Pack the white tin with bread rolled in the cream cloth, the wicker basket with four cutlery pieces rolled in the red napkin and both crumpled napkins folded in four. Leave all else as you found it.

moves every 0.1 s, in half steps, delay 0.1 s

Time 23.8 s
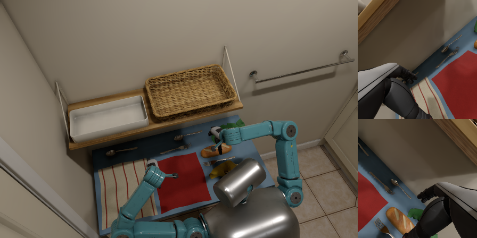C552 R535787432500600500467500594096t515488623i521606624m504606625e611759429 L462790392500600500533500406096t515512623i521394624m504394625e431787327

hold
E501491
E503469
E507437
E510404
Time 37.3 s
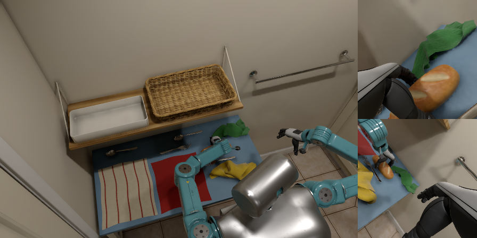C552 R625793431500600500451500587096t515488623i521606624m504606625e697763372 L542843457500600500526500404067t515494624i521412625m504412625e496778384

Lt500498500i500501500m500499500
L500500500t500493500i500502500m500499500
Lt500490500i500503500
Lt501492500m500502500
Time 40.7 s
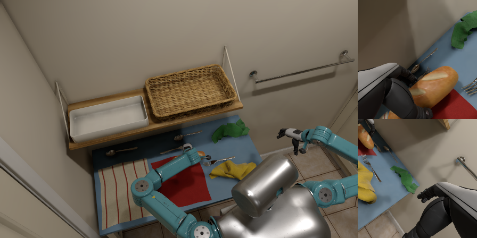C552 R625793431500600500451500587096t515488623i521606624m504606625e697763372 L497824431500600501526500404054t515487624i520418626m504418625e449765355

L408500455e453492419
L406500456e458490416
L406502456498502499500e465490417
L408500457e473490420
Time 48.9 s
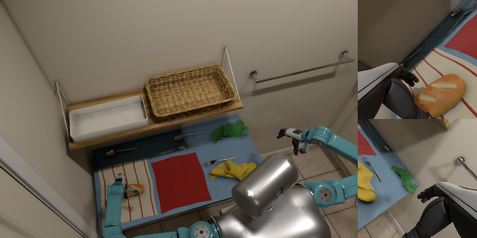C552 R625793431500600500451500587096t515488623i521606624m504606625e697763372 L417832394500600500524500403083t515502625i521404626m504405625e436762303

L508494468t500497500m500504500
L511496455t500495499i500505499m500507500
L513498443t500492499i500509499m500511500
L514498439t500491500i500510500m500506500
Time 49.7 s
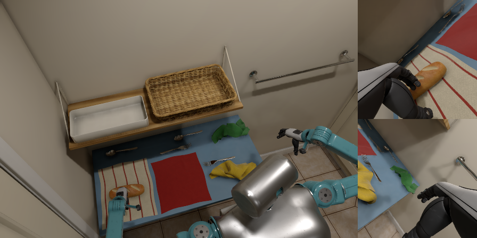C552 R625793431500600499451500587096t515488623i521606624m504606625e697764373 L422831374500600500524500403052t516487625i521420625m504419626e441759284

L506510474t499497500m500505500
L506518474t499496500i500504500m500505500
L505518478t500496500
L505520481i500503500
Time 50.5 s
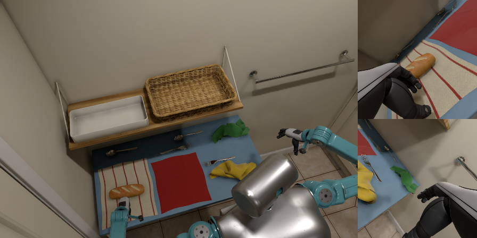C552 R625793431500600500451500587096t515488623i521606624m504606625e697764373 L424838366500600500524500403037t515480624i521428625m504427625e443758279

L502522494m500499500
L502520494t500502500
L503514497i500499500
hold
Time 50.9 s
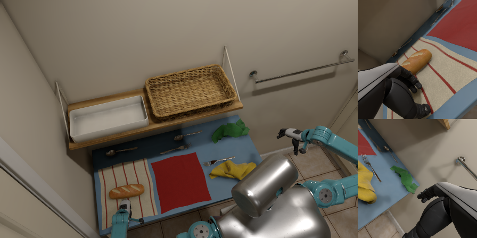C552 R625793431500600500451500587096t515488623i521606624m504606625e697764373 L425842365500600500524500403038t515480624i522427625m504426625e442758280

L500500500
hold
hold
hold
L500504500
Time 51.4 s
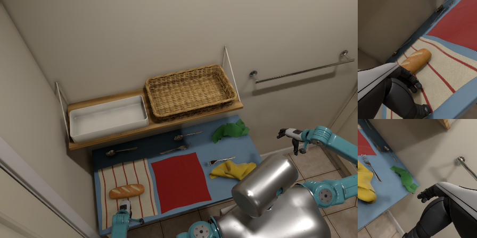C552 R625793431500600500451500587096t515488623i521606624m504606625e697764373 L424842365500600500524500403039t515480624i521427625m504426625e442758280

L500506500
L500506500
L500506500
L500506500
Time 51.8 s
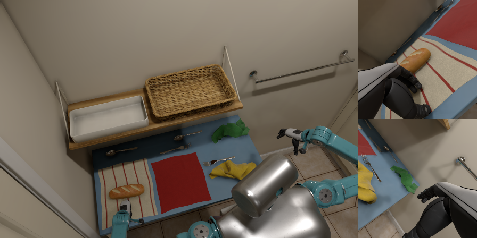C552 R625793431500600500451500587096t515488623i521606624m504606625e697764373 L425844365500600500524500403039t515480624i521427625m504426625e442758281

L500506500
L500506500
L500506500
L499506502
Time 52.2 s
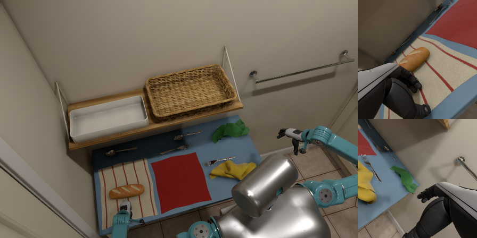C552 R625793431500600500451500587096t515488623i521606624m504606625e697764373 L425845365500600500524500403039t515480624i521427625m504426625e442759281

L497504500
L498506499
L500500500
Lt500499500
hold
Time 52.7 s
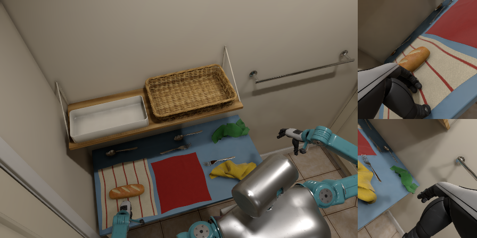C552 R625793431500600500451500587096t515488623i521606624m504606625e697764373 L424845365500600500524500403039t515480624i521427625m504426625e442759282

hold
hold
hold
L500502500
L500504500
L500506500
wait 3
Li500499500
hold
hold
L499506502t501490498i500506499m500503499
L499506504t502477495i499514497m500507498
L498504506t503466489i499522494m500512497
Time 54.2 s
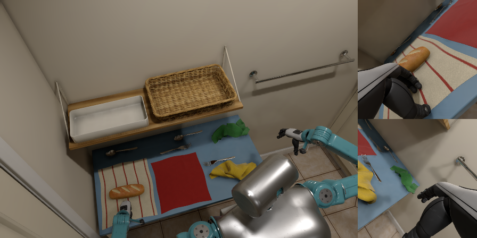C552 R625793431500600500451500587096t515488623i521606624m504606625e697764373 L424845365500600500524500403031t516475623i521430625m504428624e441759282

L497504503t503470488i499521493m500512497
L499502504t502482492i500514495m500510498
L499504504t501487495m500506499
L499504504t501490496i499513496m500504500
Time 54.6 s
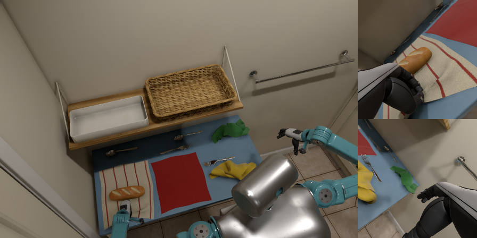C552 R625793431500600500451500587096t515488623i521606624m504606625e697764373 L424846366500600500524500403000t517453618i521442622m504442621e441759283

L499506504t501489496i499514496m500503500
L499506504t502491497i499512497m500503500
L497508503t502489496i499513496m500504500
L497508503t502489496
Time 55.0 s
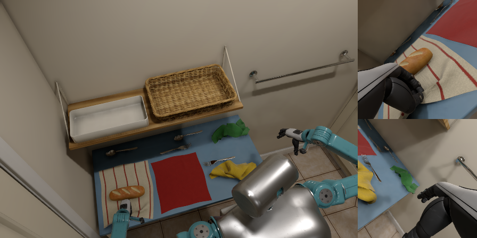C552 R625793431500600500451500587096t515488623i521606624m504606625e697764373 L424846367500600501524501403000t516454619i521444623m504444622e441759284

L497506503t503484493i499515494m501505498
L496506505m501505498
L498506506t504478489i499520491m501508497
L499506504t504477487i498521490m500509496
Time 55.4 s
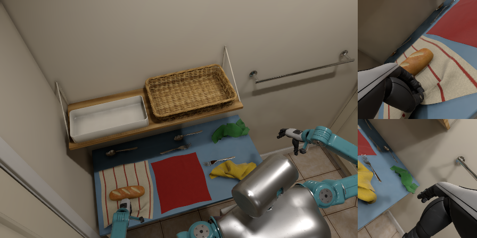C552 R625793431500600500451500587096t515488623i521606624m504606625e697764373 L424845368500600500524500403000t516454620i522444624m505445623e440759285

L497506503t504476487
Li500522490m500509496
Lt505475487
Lt505475486i499522489
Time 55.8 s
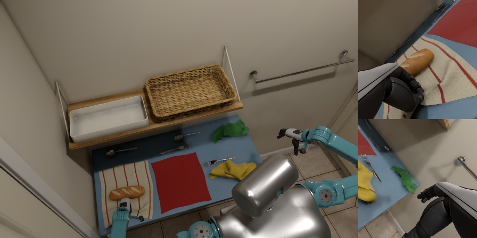C552 R625793431500600500451500587096t515488623i521606624m504606625e697764373 L423845369500600500524500403000t515454621i521445625m504446624e440759285

L501506498500500500500t505474486i499523489m501510496
Lm501510495
Lt505473485
Lm501510495
Li499524488
L500500500500500500500
hold
L500498500t504472485
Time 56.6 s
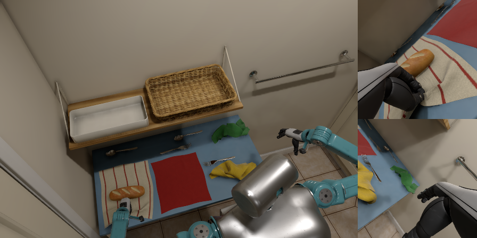C552 R625793431500600500451500587096t515488623i521606624m504606625e697764373 L423845369500600501524501403000t516454621i522446625m504447624e440759285

L499494502498498499500m501510495
L499488502t504472484
L497486503i497525487m501511494
L497486503t504472483
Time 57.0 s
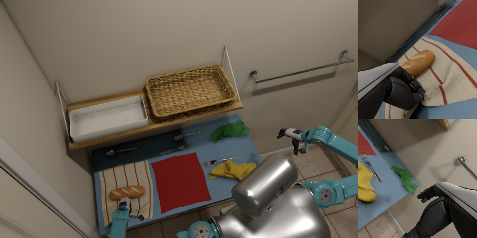C552 R625793431500600500451500587096t515488623i521606624m504606625e697764373 L423843369500600500524500403000t516454621i522445625m503447624e441759284

L499484504499500502500
L499484504t504471484m503510495
L498482509498500499500
L497480510497500497500
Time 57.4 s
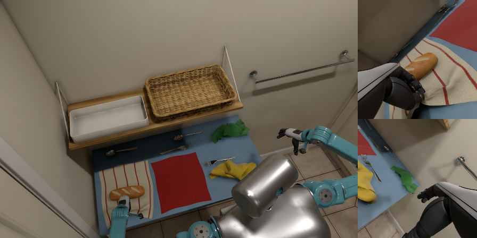C552 R625793431500600500451500587096t515488623i521606624m504606625e697764373 L423840370500600499525499403000t517454622i522445625m505448624e441759284

L496480515494500498500
L495480519493500499500
L494482523493500499500t503472483
L494484523493500499500
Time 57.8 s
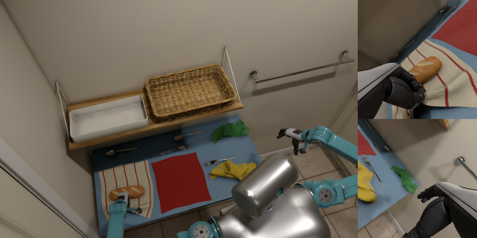C552 R625793431500600500451500587096t515488623i521606624m504606625e697764373 L422835375501600494524494403000t517453622i523445626m505447625e439759287

L495488522491500498500
L493490521491500498500
L496492520494500498500
L495492519494500498500
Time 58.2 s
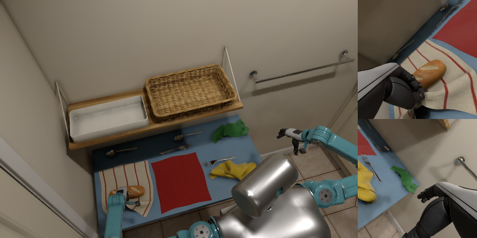C552 R625793431500600500451500587096t515488623i521606624m504606625e697764373 L421833378503599489524489404000t517453622i523445626m505447625e438760293

L496494517493500499500
L496496517493500499500
L496498517493500499500
L497498516494500498500
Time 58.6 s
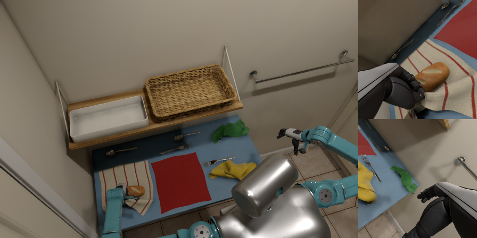C552 R625793431500600500451500587096t515488623i521606624m504606625e697764373 L420832382504599484524484404000t517453622i523445626m505447625e436761298

L498498509
hold
hold
hold
hold
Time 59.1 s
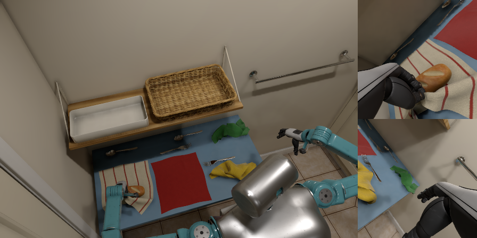C552 R625793431500600500451500587096t515488623i521606624m504606625e697764373 L420832383505598483524482405000t517453622i523445626m505447625e436761300

hold
R482506493t500502500i500499500m500499500 L502504491503502503500
R465512489t500508503i500495502m500497501 L505506481507502504500
R466512490t500503501i500497501m500496500 L505506475509500502500
R483506496 L505506478509500502500
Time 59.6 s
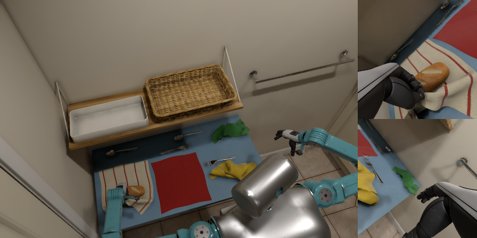C552 R620795430500600500451500587095t515493625i521602625m504604626e696761376 L420833380503599487524487404000t517453622i523445626m505447625e437760295

L504504485
hold
L500500500
hold
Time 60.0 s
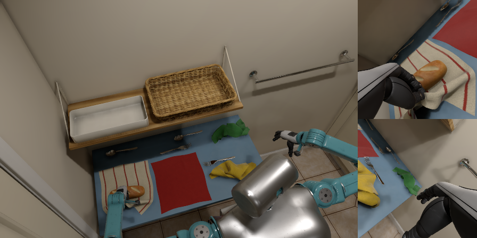C552 R620795430500600500451500587096t515492624i521602625m504602625e696761377 L421833378502599489524489403000t517453622i523445626m505447625e438760293

hold
L507510479506500499500t503473484i496524487m499510494
L512520458512500502500t501488493i497512494m499501498
L515526445513500503500t499511501i498494499m500488500
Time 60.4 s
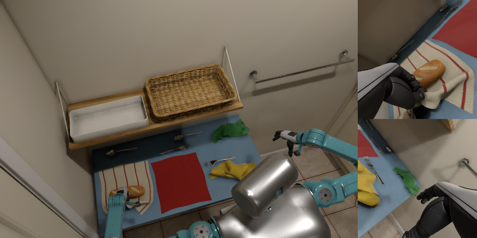C552 R620795430500600500451500587096t515492624i521602625m504602625e696761376 L422835374502600493524493403000t516453622i522444626m503447624e439759288

L515524447512500502500t499525503i499484500m501482501
L511520455509500502500t500528503i500483500m501482501
L505514465506500502500t500518502m500490501
L497508479503498500500t500506500i500496500m500497500e508502481
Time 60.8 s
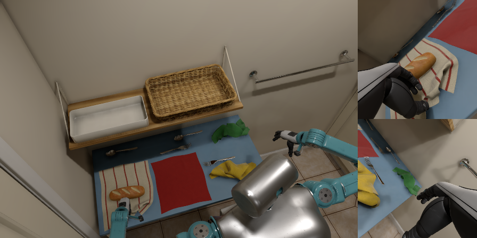C552 R620795430500600500451500587096t515492624i521602625m504602625e696761376 L424840365500600500524500403036t515479624i521428625m504427625e443757279

L490504490501494498500t500499500i500501500m500501500
L487500494500488500500
L485498493500482500500t500498500i500502500m500502500
L482494493500476500500t500496500m500501500
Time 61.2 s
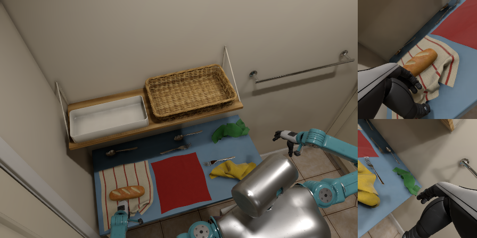C552 R620795430500600500451500587096t515492624i521602625m504602625e696761376 L422840363500600501532501405034t515478624i521429625m504428625e443757278

L479492493500472500500t500498500i500501500m500502500
L479490493500470500500t500497500i500502500
L479488493500468500500t500493498i500505499m500503499
L479486493500468500500t500499500i501500500m500501500
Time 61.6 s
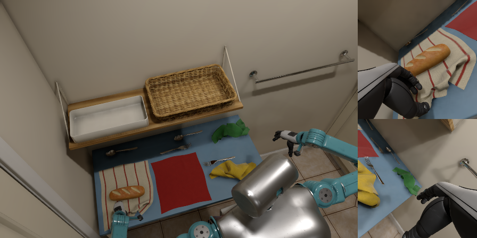C552 R620795430500600500451500587096t515492624i521602625m504602625e696761376 L418838361500600501551500414027t515473624i521431625m504431625e444758276

L479486493500470500500t500497500i500502500m500502500
L482486493500472500500t500503501i500499501m500500501
L484484494500474500500
L490490497500484500500
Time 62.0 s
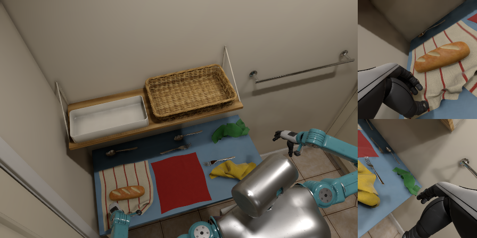C552 R620795430500600500451500587096t515492624i521602625m504602625e696761376 L414835360500600501568500427027t515474624i521431626m504431626e445758276

hold
hold
hold
R492506516t500502501i500498501m500499500
R480512533t500507502i500495501m500498500
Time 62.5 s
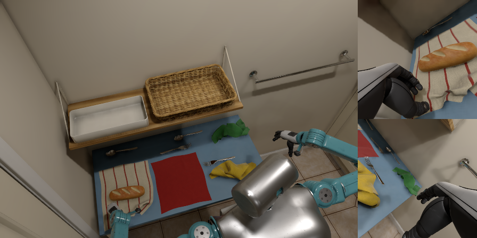C552 R619795430500600500451500587095t515492624i521602625m504602625e696760378 L413834360500600501570500428028t515474624i521431626m504431626e444758276

R474514541t500502500i500498500m500499500
R471514538t500509502i500497501m500497501
R468514536t500498499i500507498m500498500
R465516533t500501499i500504498m500496500
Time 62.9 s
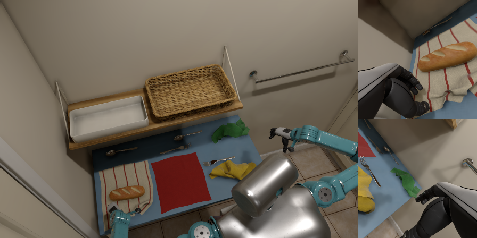C552 R614798438500600499451501587084t515499626i521595627m504599626e691755387 L413834360500600501570500428028t515474624i521431626m504431626e444758276

R461516525t500498498m500496499
R460518516t500502499i500499499m500496500
R458520504t500504500i500496498m500495500
R452522492t500506500m500495500
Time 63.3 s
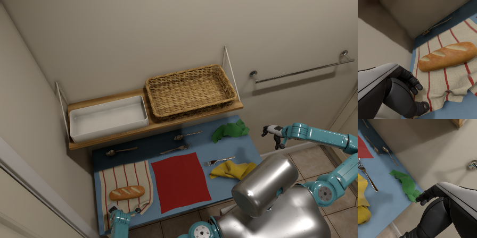C552 R606802443500600499451501587081t515499624i521594628m504595625e686752396 L413834360500600501570500428028t515474624i521431626m504431626e444758276

R440522481t500505500i500507498m500495500e459478549
R428522477t500509500i500503500
R417524475t501521499i500490501m500492499 L500500500
R409526472t500503500i500495499m500496500
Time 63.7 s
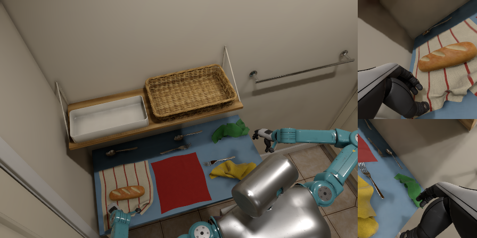C552 R592806439500600500451500587070t515508624i521596626m504589625e675748408 L413834360500600501570500428028t515474624i521431626m504431626e445758276

R405524468t499500500i500494499m500495500
R403522466t499499500i500493499m500495500e394488563
R407520467i500490500m500495500
R415518468t500503500i500495500m500495500
